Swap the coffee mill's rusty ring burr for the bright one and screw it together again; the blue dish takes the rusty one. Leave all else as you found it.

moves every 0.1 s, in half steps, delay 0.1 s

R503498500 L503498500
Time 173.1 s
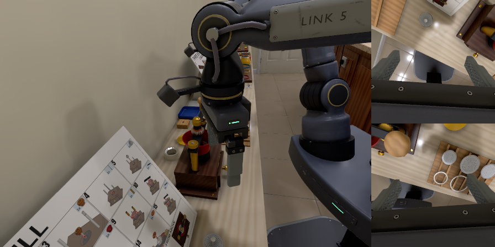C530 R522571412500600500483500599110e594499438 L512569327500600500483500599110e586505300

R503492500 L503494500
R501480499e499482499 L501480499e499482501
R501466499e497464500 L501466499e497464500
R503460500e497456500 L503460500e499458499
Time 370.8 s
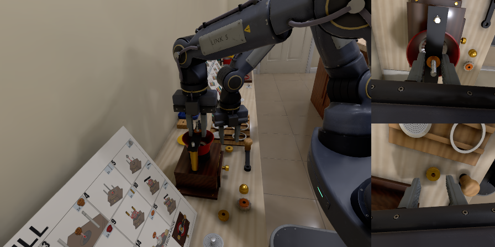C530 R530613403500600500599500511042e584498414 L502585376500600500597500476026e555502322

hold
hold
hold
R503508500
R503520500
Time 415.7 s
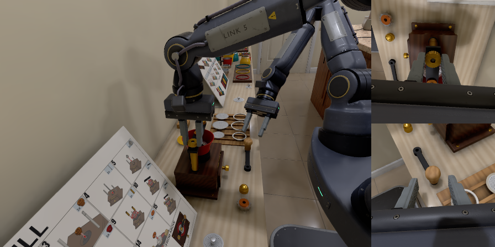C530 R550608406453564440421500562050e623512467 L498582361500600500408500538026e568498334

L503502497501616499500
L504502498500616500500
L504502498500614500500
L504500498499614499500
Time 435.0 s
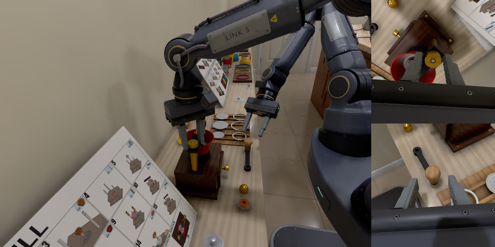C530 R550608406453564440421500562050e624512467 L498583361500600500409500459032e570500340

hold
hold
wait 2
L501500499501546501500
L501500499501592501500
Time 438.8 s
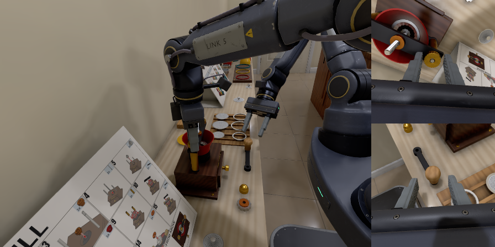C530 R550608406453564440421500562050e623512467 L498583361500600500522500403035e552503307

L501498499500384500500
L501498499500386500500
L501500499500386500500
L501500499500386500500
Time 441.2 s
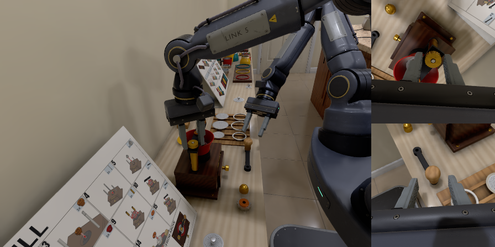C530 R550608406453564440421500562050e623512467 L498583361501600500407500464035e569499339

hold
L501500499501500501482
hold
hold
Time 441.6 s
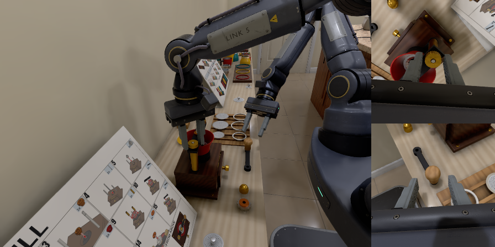C530 R550608406453564440421500562050e623512467 L498583361500600500409500459035e570499340

hold
L501498499500502500500
hold
hold
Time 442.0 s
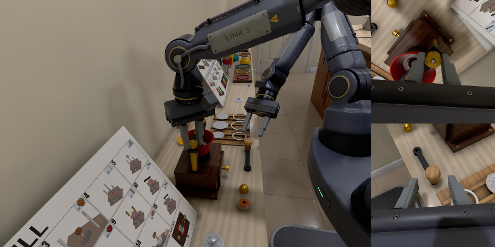C530 R550608406453564440421500562050e623512467 L498583361500600500409500459027e570499340

L503498497500544500500
L503500497500590500500
L503500497500612500500
L503500497500614500500
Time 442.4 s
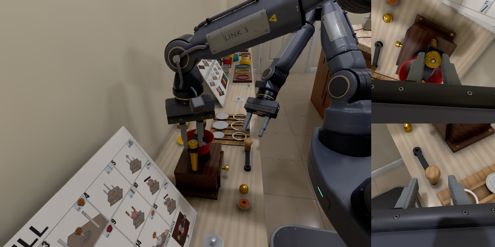C530 R550608406453564440421500562050e623512467 L498583361500600500400500499027e569499337

L503500497500614500500
L503498497500612500500
L503498497500612500500
L503498497500612500500
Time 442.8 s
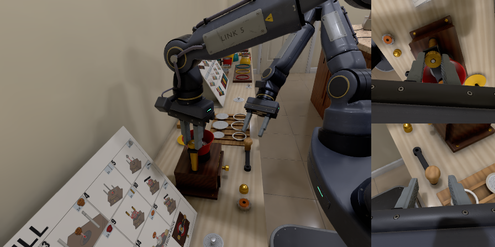C530 R549608406453564440421500562050e623512467 L498583361500600500431500572027e565498330

L503500497500614500500
L503500497500614500500e487504478
L503500497500614500500
L503500497500614500500
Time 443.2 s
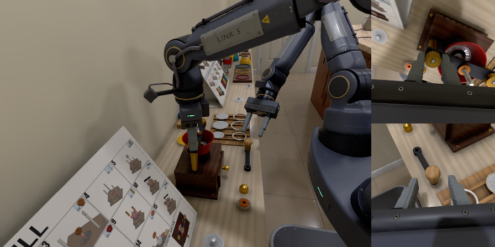C530 R550608406453564440421500562050e624512467 L498583361500600500506500600027e562498324

L503500497500612500500
L503500497499616499500
L503500497499616499500
L503498497500614500500
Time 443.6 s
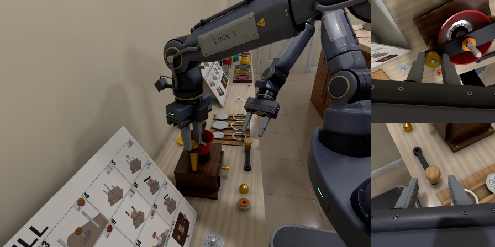C530 R550608406453564440421500562050e624512467 L498583361500600500577500564027e559499319

L503498497500612500500
L503498497500614500500
L503498497500612500500
L503498497500612500500
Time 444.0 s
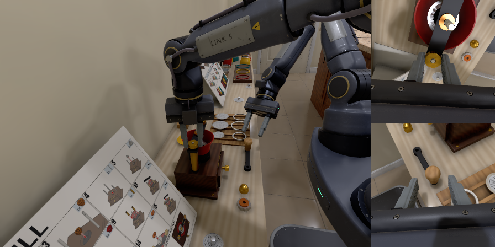C530 R550608406453564440421500562050e624512467 L498583361500600500599500489027e556500314

L503500497500614500500
L503500497500614500500
L503500497500612500500
L503500497500614500500
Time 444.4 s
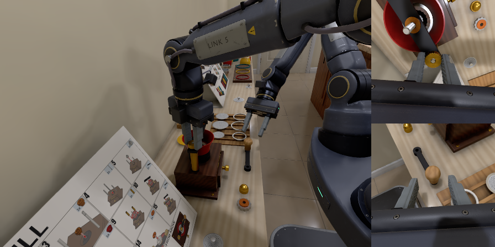C530 R550608406453564440421500562050e624512467 L498583361500600500560500420027e553502309

L503500497500614500500e488508487
L501500496500606500500
L503500497500570500500
L501498499500464500500
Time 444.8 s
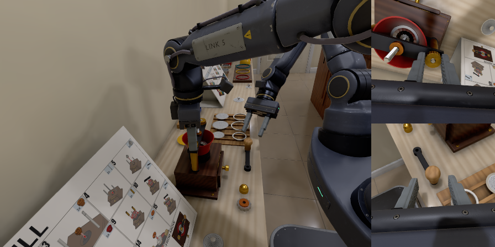C530 R550608406453564440421500562050e624512467 L498583361500600500489500401026e551504306

L501498499500442500500
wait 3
L501498499500498500516
hold
hold
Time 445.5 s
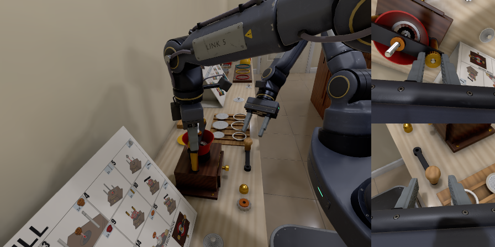C530 R550608406453564440421500562050e623512467 L498583361500600500511500401026e551503307

hold
hold
hold
L501492499
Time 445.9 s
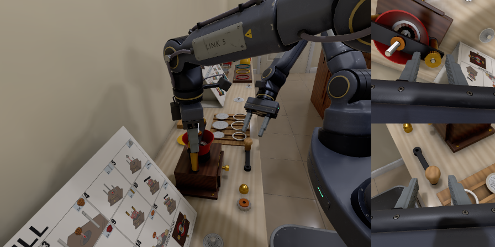C530 R549608406453564440421500562050e623512467 L498583361500600500512500401042e551503307

L501480499
L503468497500496500510
L505460497500486500500
L518466489500468500500
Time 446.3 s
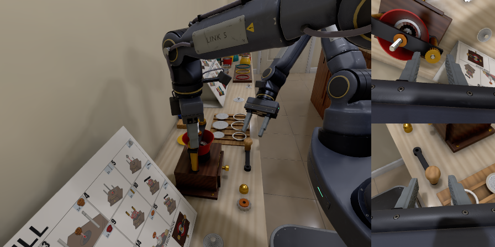C530 R550608406453564440421500562050e623512467 L498579361500600500514500401042e552503307

L537480479500446500500
L559498467500428500500
L574514459500422500500
L582532452500416500500
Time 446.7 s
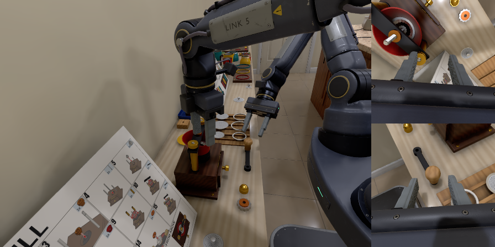C530 R550608406453564440421500562050e623512467 L507576356500600500553500415052e559498304

L585548449500410500500
L578562454500404500500
L564576463500402500500
L548590473499402499500
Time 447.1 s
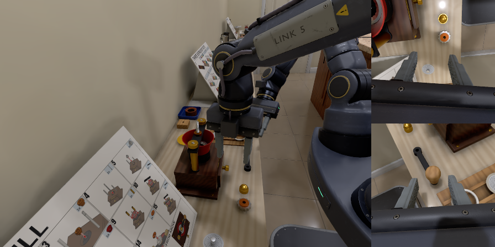C530 R550608406453564440421500562050e623512467 L523587347499600500594501465052e572493297

L529596483499410499500
L516592490500420500500
L508578497500434500500
L504560498500450500500
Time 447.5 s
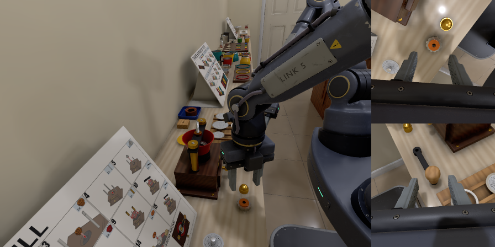C530 R549608406453564440421500562050e623512467 L528604344500600499598500520052e569494301

L501538499500470500500
L501520499501484501500
hold
L501500499500498500500
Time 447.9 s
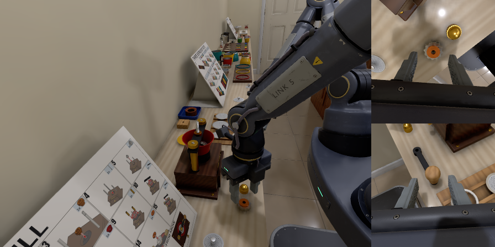C530 R549608406453564440421500562050e623512467 L529614344500600500590500544052e564496307

hold
hold
L501508499
L501520499
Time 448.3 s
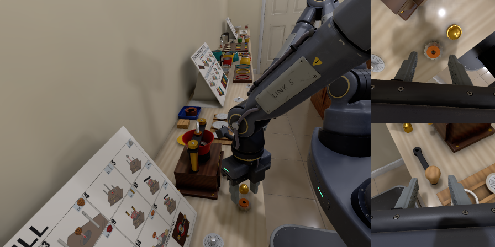C530 R550608406453564440421500562050e623512467 L529614344500600499589500545052e564496307

L501534499
L501538499
L503532497
L503522497
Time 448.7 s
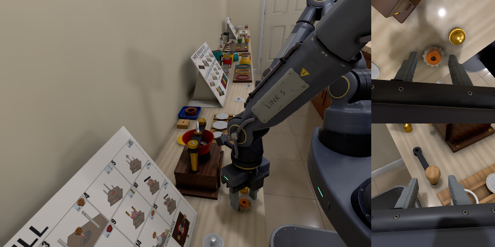C530 R550608406453564440421500562050e623512467 L529620344500600499589500545052e560498310

hold
hold
hold
L500498500500500500475
hold
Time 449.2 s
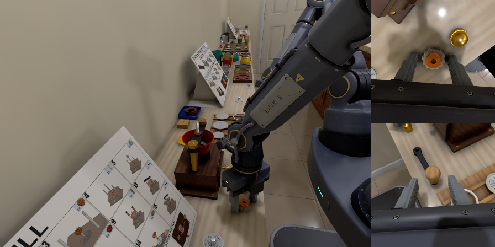C530 R550608406453564440421500562050e623512467 L529623343500600499589500545052e558499312

L503500500
hold
hold
L501500499
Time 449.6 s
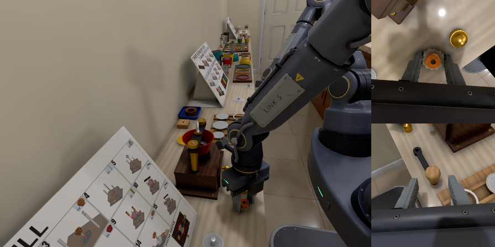C530 R550608406453564440421500562050e623512467 L529623343500600499589500545037e558499312

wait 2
L501490499
L501480499501498501500
L501466499501486501500
L501458499500472500500
L500450500500452500500
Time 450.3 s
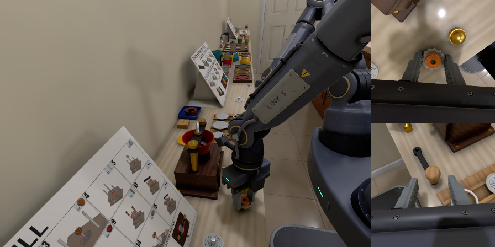C530 R549608406453564440421500562050e623512467 L529620343500600500589500546037e561497310

L500444500500434500500
L497438503500418500500
L492430509500408500500
L485430516500402500500
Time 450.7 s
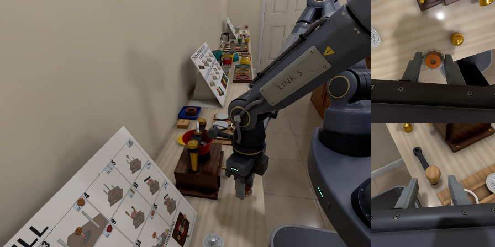C530 R550608406453564440421500562050e623512467 L529610344500600500564500577037e569493307

L482434524500400500500
L475438531500400500500
L470440537500400500500
L464442540500400500500
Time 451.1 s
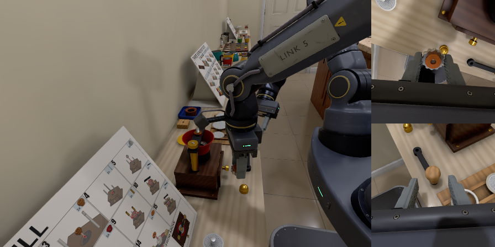C530 R550608406453564440421500562050e623512467 L525595348500600500498500600037e575491309

L464444540500398500500
L463442542501398501500e505504552
L464442543501398501500
L466444542500400500500
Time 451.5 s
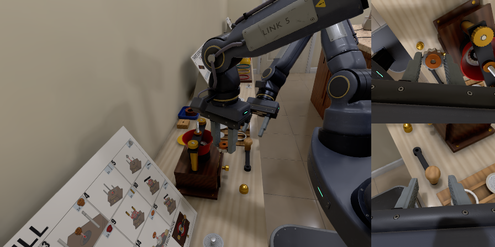C530 R549608406453564440421500562050e623512467 L518584356501600500432501573037e576491318

L464444540500398500500
L467452537500402500500
L472464531500410500500
L479478524500420500500
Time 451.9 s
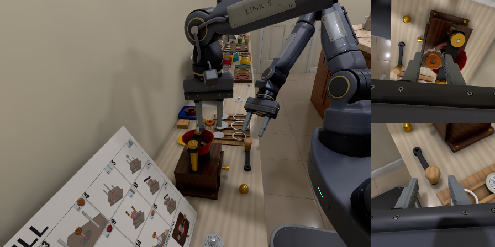C530 R549608406453564440421500562050e623512467 L510572366500600500400500510037e576493329

L484490518500430503500
L491502510500446503500
L496508504500458500500
L499510501500472500500
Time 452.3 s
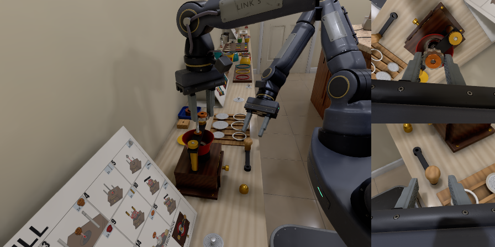C530 R550608406453564440421500562050e624512467 L506568371500600500412500452037e575496337

L500508497500482500500
L501504499
hold
L503498497500500500500
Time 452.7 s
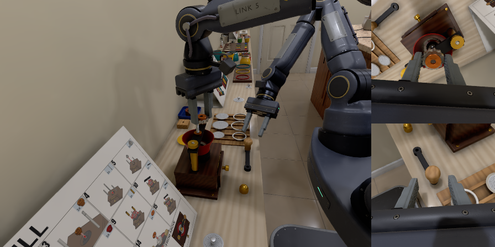C530 R550608406453564440421500562050e624512467 L505570372500600500420500440037e575497339

L503498497
L501498499
L495502506
L488506513
L486508519
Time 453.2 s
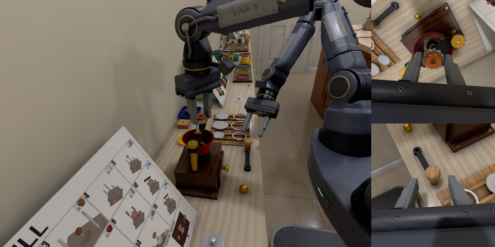C530 R550608406453564440421500562050e624512467 L504571373500600500420500440037e575497339

L487510518
L492510509
L499510501
hold
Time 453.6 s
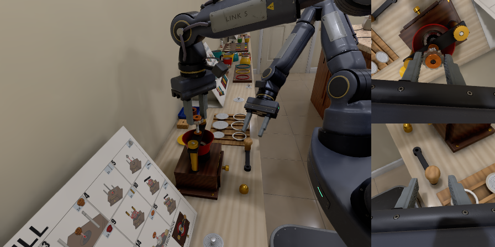C530 R549608406453564440421500562050e624512467 L502573376500600500420500440037e572500343

hold
hold
L501508496
L501518496
L501526499
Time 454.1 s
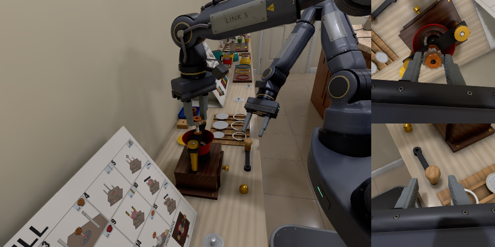C530 R550608406453564440421500562050e624512467 L502574376500600500420500440037e572500343

L501526499
L501524499
L503520497501506501500
L501510499501542501500
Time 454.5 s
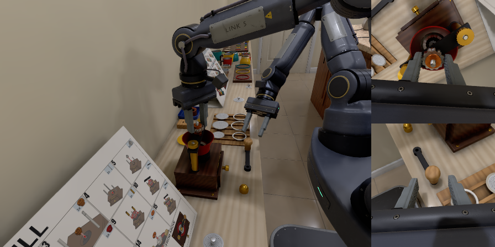C530 R550608406453564440421500562050e624512467 L502580376500600500420500440037e571501344

L501506499500584500500
L501506499500606500500
L501506499500612500500
L501506499500612500500
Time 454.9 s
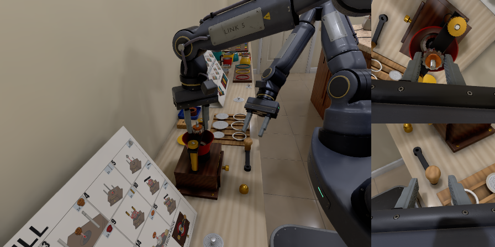C530 R550608406453564440421500562050e623513467 L502581376500600500401500483037e568500340

L501506499500612500500
L501506499500612500500
L503506497500610500500
L503506497500610500500
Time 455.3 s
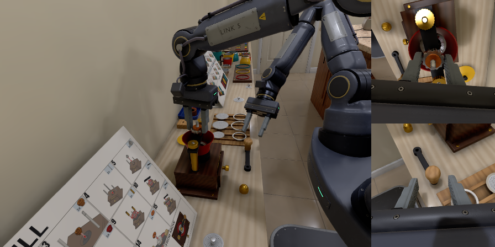C530 R550608406453564440421500562050e623513467 L502581376500600500419500558037e565500334

L503506497500608500500
L501506499500612500500
L503506497500612500500
L503506497500610500500
